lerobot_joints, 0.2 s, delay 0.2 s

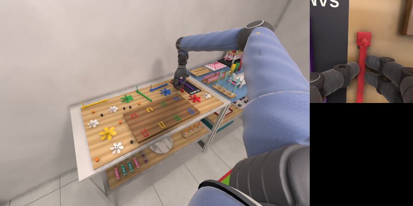R joints 105 52 -127 67 -71 18 13, 849 -659 32, -1 0 -100, -4 100 0, 8, tips 0 -15 177, 15 15 178, -15 16 178. Torso joints 632. Base. Head -28 41. Camera 131 -47 659, 66 -35 -66, -47 -89 0
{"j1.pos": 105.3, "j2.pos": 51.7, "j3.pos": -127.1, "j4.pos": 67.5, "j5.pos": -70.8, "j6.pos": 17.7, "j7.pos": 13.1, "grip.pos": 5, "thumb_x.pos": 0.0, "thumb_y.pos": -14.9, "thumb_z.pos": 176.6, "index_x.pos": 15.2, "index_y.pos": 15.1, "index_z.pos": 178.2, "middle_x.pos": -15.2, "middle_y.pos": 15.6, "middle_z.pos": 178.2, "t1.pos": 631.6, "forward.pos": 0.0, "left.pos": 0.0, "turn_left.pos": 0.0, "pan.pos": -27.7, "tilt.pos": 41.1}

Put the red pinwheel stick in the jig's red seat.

{"j1.pos": 109.4, "j2.pos": 52.9, "j3.pos": -127.4, "j4.pos": 74.4, "j5.pos": -72.6, "j6.pos": 16.3, "j7.pos": 5.1, "grip.pos": 0, "thumb_x.pos": 0.0, "thumb_y.pos": -10.3, "thumb_z.pos": 175.2, "index_x.pos": 15.2, "index_y.pos": 10.2, "index_z.pos": 177.0, "middle_x.pos": -15.2, "middle_y.pos": 12.6, "middle_z.pos": 177.2, "t1.pos": 631.5, "forward.pos": 0.0, "left.pos": 0.0, "turn_left.pos": 0.0, "pan.pos": -27.7, "tilt.pos": 41.2}
